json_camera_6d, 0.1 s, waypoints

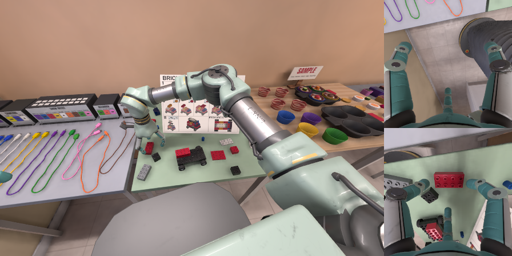R -191 76 603, 0 71 71, 51 -61 61, 81, tips 0 -49 147, 42 24 147, -42 24 146. L -433 119 214, 0 70 71, 89 -33 33, 142, tips 0 82 147, 71 -41 147, -71 -41 147. Base. Head -18 45. Camera 527, 0 -71 -71
{"right": {"position": [-0.191, 0.076, 0.603], "rotation": [-0.860, -0.364, 0.357, 0.510, -0.607, 0.609], "gripper": 0.081, "thumb": [0.000, -0.049, 0.147], "index": [0.042, 0.024, 0.147], "middle": [-0.042, 0.024, 0.146]}, "left": {"position": [-0.433, 0.119, 0.214], "rotation": [-0.462, -0.630, 0.624, 0.887, -0.326, 0.327], "gripper": 0.142, "thumb": [0.000, 0.082, 0.147], "index": [0.071, -0.041, 0.147], "middle": [-0.071, -0.041, 0.147]}, "base": [0.000, 0.000, 0.000], "head": [-0.313, 0.784]}

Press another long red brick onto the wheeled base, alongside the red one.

{"right": {"position": [-0.190, 0.076, 0.603], "rotation": [-0.860, -0.367, 0.353, 0.509, -0.609, 0.608], "gripper": 0.081, "thumb": [0.000, -0.049, 0.147], "index": [0.042, 0.024, 0.146], "middle": [-0.042, 0.024, 0.146]}, "left": {"position": [-0.432, 0.119, 0.214], "rotation": [-0.462, -0.631, 0.624, 0.887, -0.326, 0.327], "gripper": 0.142, "thumb": [0.000, 0.082, 0.147], "index": [0.071, -0.041, 0.147], "middle": [-0.071, -0.041, 0.147]}, "base": [0.000, 0.000, 0.000], "head": [-0.297, 0.785]}
